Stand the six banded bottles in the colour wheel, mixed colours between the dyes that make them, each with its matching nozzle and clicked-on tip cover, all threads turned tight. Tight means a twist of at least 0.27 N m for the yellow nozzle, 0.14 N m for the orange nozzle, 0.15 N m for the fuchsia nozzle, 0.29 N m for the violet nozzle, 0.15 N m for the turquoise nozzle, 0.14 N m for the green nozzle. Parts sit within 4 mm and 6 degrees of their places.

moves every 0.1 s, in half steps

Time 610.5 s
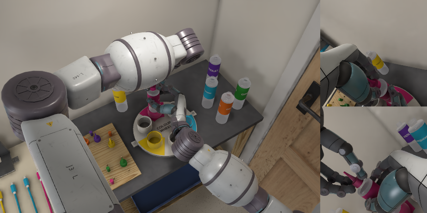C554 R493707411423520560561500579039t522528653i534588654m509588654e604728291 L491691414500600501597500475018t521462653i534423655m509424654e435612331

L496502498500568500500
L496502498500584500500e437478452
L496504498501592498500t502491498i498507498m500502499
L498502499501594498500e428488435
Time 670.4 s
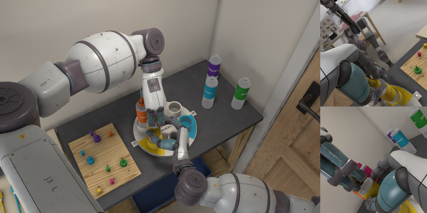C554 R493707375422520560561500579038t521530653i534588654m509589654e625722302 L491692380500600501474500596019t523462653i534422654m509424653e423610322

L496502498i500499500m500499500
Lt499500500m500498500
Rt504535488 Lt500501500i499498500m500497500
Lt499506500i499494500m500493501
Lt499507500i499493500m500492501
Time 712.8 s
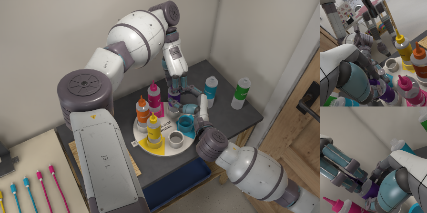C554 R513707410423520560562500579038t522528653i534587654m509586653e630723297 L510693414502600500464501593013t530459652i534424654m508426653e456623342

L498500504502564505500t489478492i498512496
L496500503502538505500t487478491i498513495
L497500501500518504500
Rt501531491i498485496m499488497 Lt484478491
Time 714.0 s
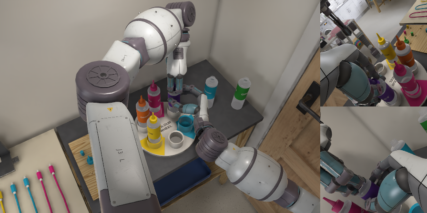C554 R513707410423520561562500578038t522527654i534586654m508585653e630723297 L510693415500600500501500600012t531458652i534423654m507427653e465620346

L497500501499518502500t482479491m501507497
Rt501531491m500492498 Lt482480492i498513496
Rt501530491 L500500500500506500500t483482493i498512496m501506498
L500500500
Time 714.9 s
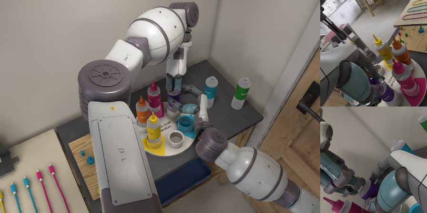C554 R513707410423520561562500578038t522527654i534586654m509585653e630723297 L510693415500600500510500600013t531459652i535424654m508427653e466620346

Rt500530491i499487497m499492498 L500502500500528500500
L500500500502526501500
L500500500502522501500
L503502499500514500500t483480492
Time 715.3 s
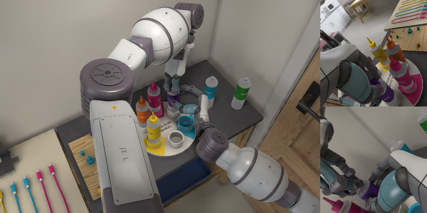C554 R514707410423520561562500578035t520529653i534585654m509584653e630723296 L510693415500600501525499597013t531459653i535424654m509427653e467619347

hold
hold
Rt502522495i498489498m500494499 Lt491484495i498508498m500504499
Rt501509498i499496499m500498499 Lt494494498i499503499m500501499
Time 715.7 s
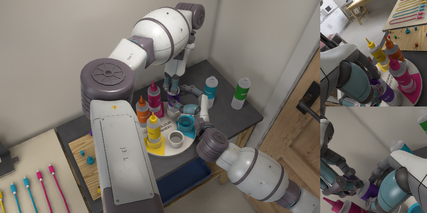C554 R514707410423520561562500579035t520529653i534585654m509584653e630723296 L510693415500600500526500596013t531459653i535424654m509427653e467619347

Rt500499500i500501500m500501500 Lt500501500i500499500m500499500
hold
Ri500501500m500501500 Lt498501500m500498500
Rt499500500i500501500m500501500 Li500499500
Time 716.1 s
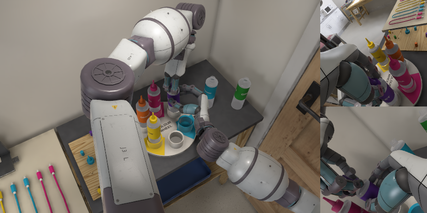C554 R514707410423520560561500579040t521527653i534588654m509586653e631723297 L510693415500600500527500596017t533461653i535422654m508426653e467619347

Rt500498500i500502500m500503500 L500500500500502500500t497502500i500498500m500496501
Rt500493500i500507500m500508501 Lt495507500i500493500m501490501
Rt500490500i500511501m500513502 Lt491510500i499491500m501486501
Rt501490500i500510501m500513502 Lt492508500i499494500m501491501
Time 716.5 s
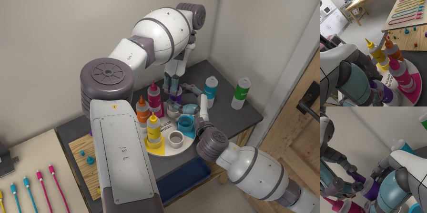C554 R513707410422521560561500579057t521519653i534597655m509596654e631723297 L510693415500600500528500596034t526469653i535414654m509415654e467619347

Rt501495500i500505500m500506501 Lt494503500i499499500m500497500
Rt501499500m500501500 Li499501500m500501500
Rt500501500 Lm500501500
hold
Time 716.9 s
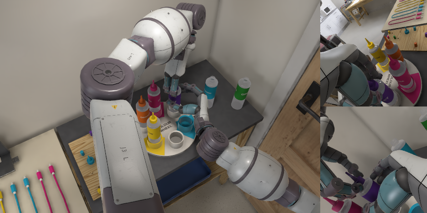C554 R513707410422520560561500579063t521516653i534599654m509600654e631723297 L510693415500600500528500596036t522470653i534414654m509414654e467619347

L500500500
L500490500e502486501
L500474500
R509500491500504500500 L500454500500490500500
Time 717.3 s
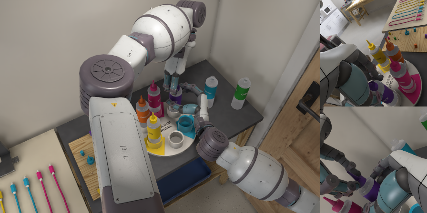C554 R513707411423520560561500579062t521517653i534599654m509600654e631723297 L510689415500600500528500596036t522470653i534414654m509414654e467616347

R521502482500510500500 L499444497500478500500e491474500
R542502466500520500500 L493446496500460500500e479474493
R561500451500528500500 L487454491500444500500e466464488
R576504448499538502500 L473466483498434499500e442470477
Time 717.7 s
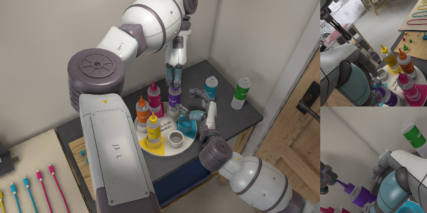C554 R524707403432521571572500569062t521517653i534599654m509600654e631726289 L508679414499600501497499600036t522470653i534414654m509414654e463611345

R583504457499544502500e480528428 L463470475498432499500e420478467
R586504476500546500500e473522444 L445476463498430499500e392488452
R589500496501546498500e471516461 L432484454498430499500e374492435
R579496514502544501500e458512481 L416488445499430497500
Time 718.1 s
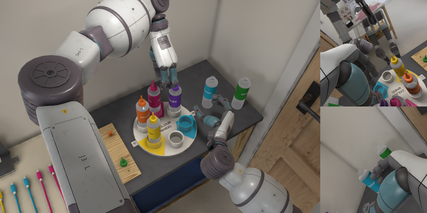C554 R542707400456521588590500545062t521517653i534599654m509600654e628730277 L497675406498600500451499587036t522470653i534414654m509414654e443607336

R566494520502544501500e449508497 L411496437499432497500e357510403
R548496524500534500500 L408506436499432497500e361516392
R531494522500520500500 L410514439499432497500e375514388
R516500516500510500500 L414524444499430497500e386514383
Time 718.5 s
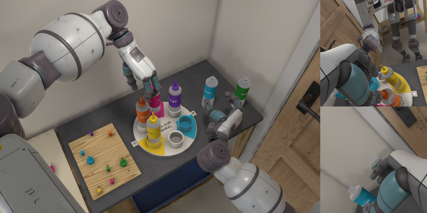C554 R552707405474520594596500527062t521517653i534599654m509600654e621731277 L479676394499600500417499555036t522470653i534414654m509414654e416608316

L421532445498430499500e399516381
L426538448498432499500e412512381
L428540452501432498500e423512382
L434540454501432498500e432512383
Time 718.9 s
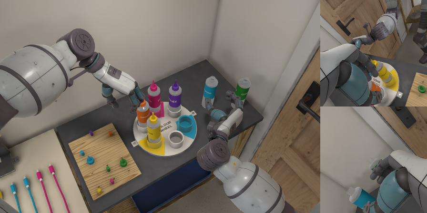C554 R553707405475520595597500526062t521517653i534599654m509600654e620731278 L465684384499600500401499510036t522470653i534414654m509414654e399610293

L439542457500432500500e442512386
L444542460500432500500e451510391
R502498501 L447540464501432498500e459506395
L446544461501432498500
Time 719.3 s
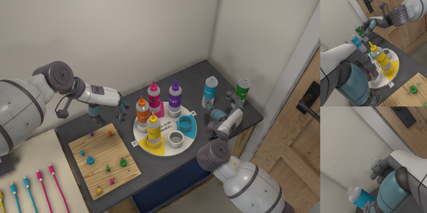C554 R553707405475520595597500525062t521517653i534599654m509600654e620731278 L453692376500600499407500463036t522470653i534414654m509414654e388612271

L444546460500432500500
L442552459500432500500
L440554460502432501500
L436556458502432501500
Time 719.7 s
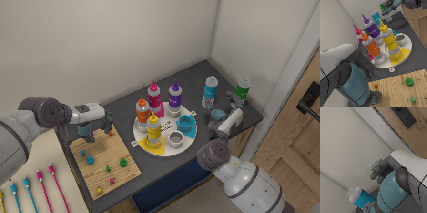C554 R553707405475520595597500526062t521517653i534599654m509600654e620731278 L441702368500600499435499424036t522470653i534414654m509414654e383614252

L436556458502432501500
L437556461502436501500
L442552464502442501500
L457538474501458503500
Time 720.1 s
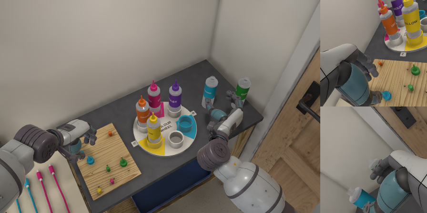C554 R553707405475520595597500525062t521517653i534599654m509600654e620731278 L429713361501600500473500404036t522470653i534414654m509414654e382617237

L472526485499472502500
L485512494499486502500
hold
hold
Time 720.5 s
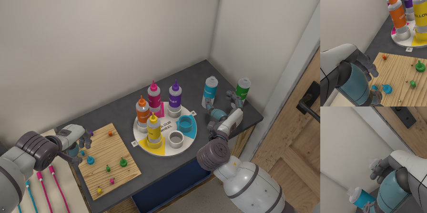C554 R553707406475520595597500525062t521517653i534599654m509600654e620731278 L427715359501600500481500402036t522470653i534414654m509414654e382618234

hold
R496502511 L504514502e499494513
R494504524 L507528504
R490508540 L511544506
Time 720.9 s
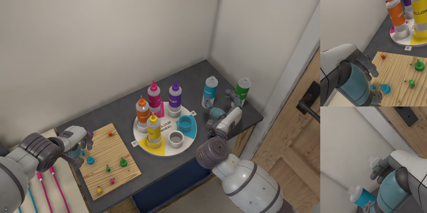C554 R552707409475520595597500525062t521517653i534599654m509600654e619731279 L428718360501600500481500402036t522470653i534414654m509414654e382618237

R488508551 L512554507
R485512551 L510560503
R486510550t500502500i500498500m500498500e483488534 L504554502i500501500m500501500
R490508540t500505500i500495500m500495500e488488530 L500544500t500496500i500504500m500505500
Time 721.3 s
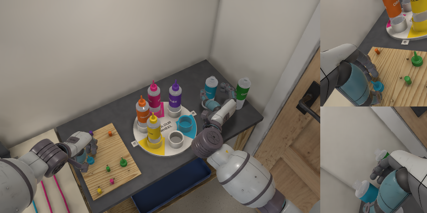C554 R549709419475520595597500525061t521517653i534598654m509599654e614730286 L429730361501600499481499402035t522470653i534415654m509415654e382620243

R493504530t500508500i500492500m500492500e491490525 L498534499t500493500i500508500
R497506514t500511500i500490500m500490500 L501522498t500491500i500504500m500505500
R497500505t500500499i499500500m500499500 Lt499497500i500504500m500505500
Rt501509499i499496500m500496499 Lt500497500i500503500m500504500
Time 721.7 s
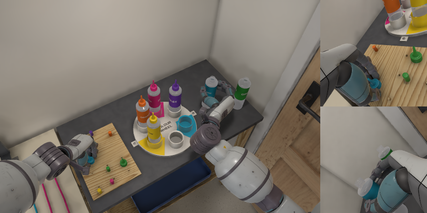C554 R548710422475520595597500525047t521524653i534592654m509591654e613729289 L429733361501600499481500402023t521464653i534421654m509421654e382620245

Rt502524494i499489498m500490496 Lt500496500
Rt504539489i498480496m499481494 Lt501487497i499506498m499505498
Rt503538488i498480495m499481494 Lt503473491i498512496m499510495
Rt503538487i498479495m499480494 Lt504469488i498514495m499512494
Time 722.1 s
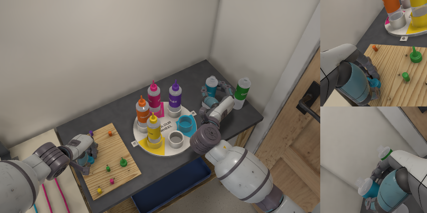C554 R548710422475520595597500525038t522530653i533589654m509588653e613729289 L429733360501600499481500402016t521460652i534422654m509424653e382620245

Ri498479495 L500494500t503479492i498511496m500508496
Rt503536488i498481495m499482494 L500482500t503482494m500508497
R502494501t503532490i499483496m499484495 L502462501500492500500i498512496
R502484501t502528492i499485497m500486496 L505440503500478500500t503481494i498513496m499509497
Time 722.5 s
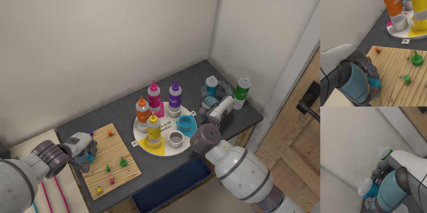C554 R548709422475520595597500525038t522529653i533588654m508588654e613729289 L429728361501600499485500401016t521460652i534422654m509424653e382620243

R497472496500496500500t502525493i499487497m500488497 L518420508500466500500t503480494
R493466487500490500500t502522494i499488497m500489497 L537406516500458500500
R487458474500482500500t501520495i499489498m499490497 L556402526499460502500
R476446460500474500500t501518496i499490498e544498495 L571402532499464502500t503481494i498511497m500507497e504480555
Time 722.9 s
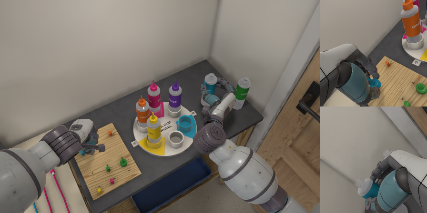C554 R546701418467520592594500534039t522529653i534589655m509588654e615729288 L437710364501600500512500401016t521460652i534422654m508425653e382618242

R465440447500466500500e556496494 L578408536499470502500e510474574
R455442437500458500500t502520495e563494493 L582412538499472502500t503483495e515472586
R451456432500456500500t502522495i499489498e567492494 L586418538499472502500e520472600
R445472433500454500500t502523494m500489497e571488496 L591420538499468502500t502484495i498510497m500506498e529468614
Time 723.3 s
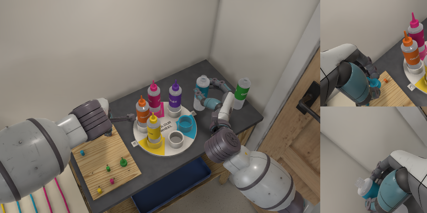C554 R536691405443521580582500558040t522528653i534589655m509588654e627728287 L454692371501600501532500405016t521460652i534422654m508425653e385613258

R444492440500454500500t502524494i499488498e567486498 L595428539497460501500e541464630
R445506447500458500500i499488497e558486498 L600434539497452501500t502485496e557462645
R453516456500466500500e546488500 L606444540497446501500e573464659
R467514473500478500500e531490501 L609450542499442502500t503486496m500506498e590466664
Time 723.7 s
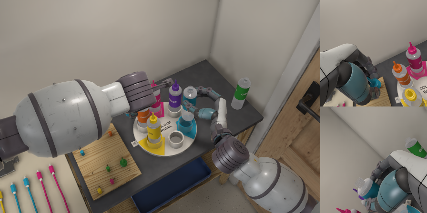C554 R525692394425521563564500577039t522528653i534588654m509588654e637725287 L474679379502600501562500422017t521461653i534422654m508425654e395606286

R481512485500486500500 L611462543499442502500i499509497m500505498e606474661
L614474546499442502500e618482654
L608490541496448503500t502487496e623482638
L597502535496454503500i498508498e618462613
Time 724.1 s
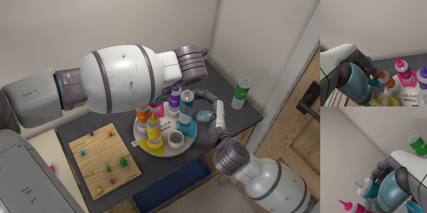C554 R523693393423521560561500579039t522528653i534588654m509588654e639725287 L495675387501600501587499451017t521461653i534423654m508425654e417602315

L573506524497464501500e598454579
R501496498 L549500515500476500500t502486496e570460547
L525504505500486500500i498509497e538482526
Le515494510
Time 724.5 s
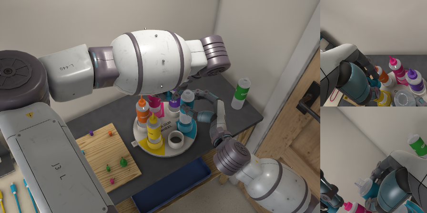C554 R523693392423521560561500579039t522528653i534588654m509588654e640724287 L505675390500600501594500466017t521461653i533422654m508425654e432595327

hold
hold
hold
R503510499 Lt502485496i499510497
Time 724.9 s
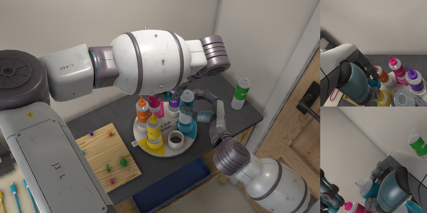C554 R523693393423521560561500579039t522528653i534588654m509588654e640725287 L504675390501600501594500466017t521461653i533422654m508425654e432595327

R505520498 L503502499
R506534501 L509506500e511494506
R504540502 L520512502e526480512
R504546502 L540522506e544478524
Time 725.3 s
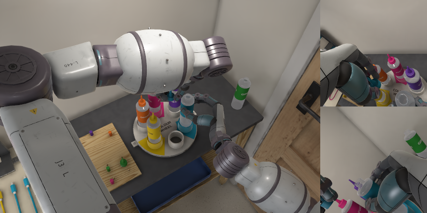C554 R524700393423521560561500579039t521528653i534588654m509588654e641725284 L507677390501600501594500466017t521461653i534422654m508425654e434593328

R505546503 L558534507e556496535
R506544501 L565544506t502486496i498509497e557520541
R504526502 L564536508e553524536
R500514500 L550526505e546516528
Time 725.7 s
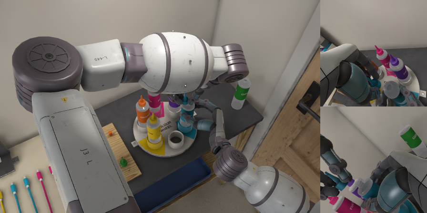C554 R525707393422521560561500579039t522528653i534588654m509588654e642726281 L520685392500600500594500466017t521461653i533422654m508425654e445595336

L530516503e530510516
L513508501
hold
hold
hold
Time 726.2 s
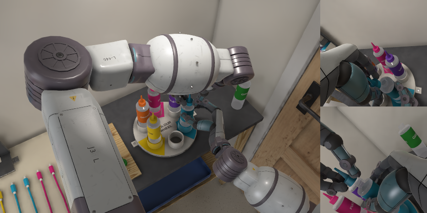C554 R524707393422521560561500579039t522528653i534588654m509588654e642726280 L522686392501600501594500466017t521461653i533422654m508425654e449596338

L500500512
L500502521
L498508524
L498512520
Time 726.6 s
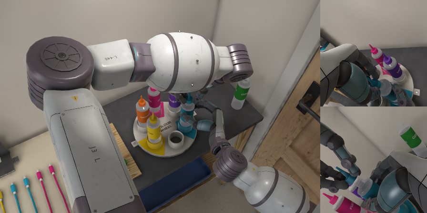C554 R525707393422521560561500579039t522528653i534588654m509588654e642726280 L522687395501600501594500466017t521461653i533422654m508425654e450597338

L499516511
L500518504
L500520500
L500518500
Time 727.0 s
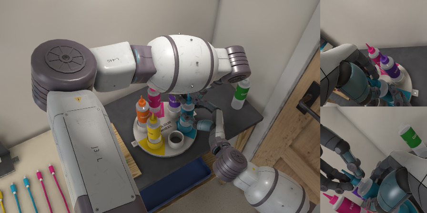C554 R524707393422521560561500579039t522528653i534588654m509588654e642726280 L522690396501600500594500466017t521461653i533422654m508425654e450599339

L500512500
hold
hold
L500502500500520500500
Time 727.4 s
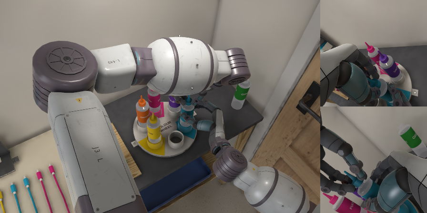C554 R524707393422521560561500579039t522528653i534588654m509588654e642726280 L522691396501600501594500466017t521461653i533423654m508425653e451600339

L499502502500542500500e472484485
L497504501500568500500e454474472
L497504501501584498500t502484495i499510497
L497502501501592498500e424480451
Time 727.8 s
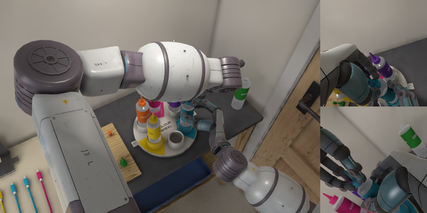C554 R525707393423521560561500579039t523528653i534588654m509588654e642726280 L522691396500600500572500431017t521461653i533423654m508425653e443596334

L497504501501594498500
L497502501499594497500e420490442
L499502502500594496500e425490441
L499502502500594496500
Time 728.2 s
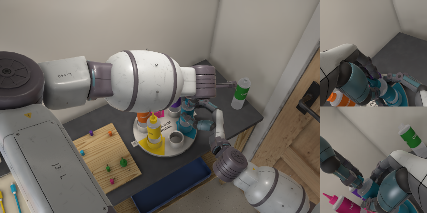C554 R525707393423521560561500579039t523528653i534589654m509588654e642726280 L522692397499600499516500401017t521461653i534423654m508425653e428593324

L499502502502594496500e446494452
L499504502500584496500e465486465
L499502502500574496500e491460479
R499502502 L500502504499566497500
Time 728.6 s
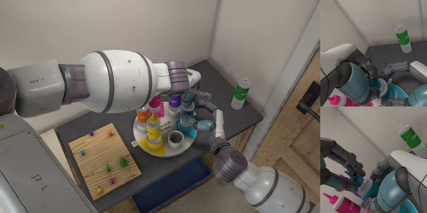C554 R524707393423521560561500579039t522528653i534588654m509588654e642726280 L522692396500600500458499409017t520461652i534423654m508425653e421589317

L503502504499558497500
L501502503499548497500
L500502504501544498500
L500502504501542498500e473558494
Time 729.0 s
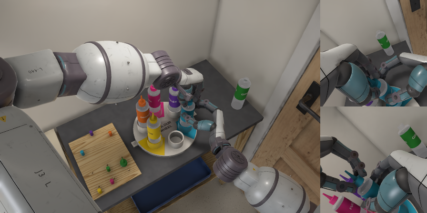C554 R525707393423520560561500579039t523529653i534589654m509588654e642726280 L522692397499600500428500431017t521461653i534423654m508425653e423584317

L500502504498548499500e462608495
L498502504498552499500e463628493
L496502503499556497500t503483495i498510497
L499502502499562497500
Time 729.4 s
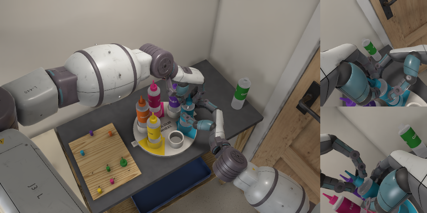C554 R524707393423521560561500579039t523529653i534589654m509588654e642726280 L522692397500600500408500460017t521461653i534423654m508425653e417605316

L502502501498572499500
Rt499523494 L504502502500582500500e540558540
L503502504500588500500
L501502503500592500500e568532558
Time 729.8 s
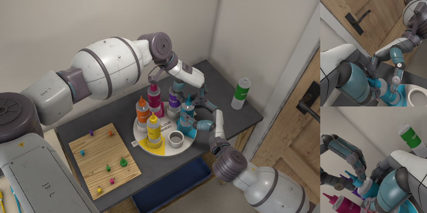C554 R524707393423521560561500579039t523529653i534589654m509588654e641726280 L522692398500600501401500513017t521461653i534423654m508425653e423617322

L501502503499594502500
L502502501499594502500e588512564
L504502502498594504500t502484496
L502502501498594504500e593494555
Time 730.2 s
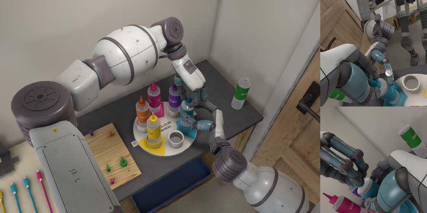C554 R524707393423521560561500579039t523529653i534589654m509588654e641726280 L522692398501600501429500571017t521460653i534422654m508425654e438621334

L502504501498594504500e589480549
L500502500501588503500
L500504500501574503500t502486496i498510497e562484532
L500502500500552504500t501492498i499506499m500503499
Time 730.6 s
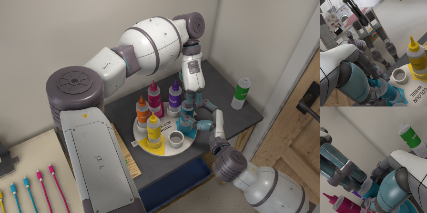C554 R525707393423520560561500579039t523529653i534589654m509588654e641726280 L523692397501600501481500598017t521460653i534422654m508425654e453618341

L499502502500526504500t500499500i500501500m500501500
Lt500501500i500500499m500499500
L496504503499502502500i500500499
Lt500501500i500499500m500499500
